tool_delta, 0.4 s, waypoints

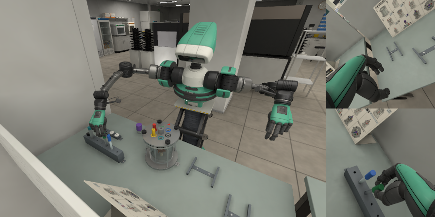R -345 548 652, -1 100 -1, -3 -1 -100, 9, tips 15 34 124, 24 58 125, 5 58 125, -10 40 61, -21 40 55. L 476 440 519, -1 100 0, 45 0 89, 46, tips 15 -16 124, 24 -77 125, 6 -77 125, -10 -40 66, -22 -39 60. Base. Camera 703, 0 51 86, 100 1 0

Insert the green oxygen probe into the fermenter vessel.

R500500497500500500491t501520493i498489496m500491496r500500497l500501497 L500500500500500500499t500500500i500500500r500500500l500500500 B500500500
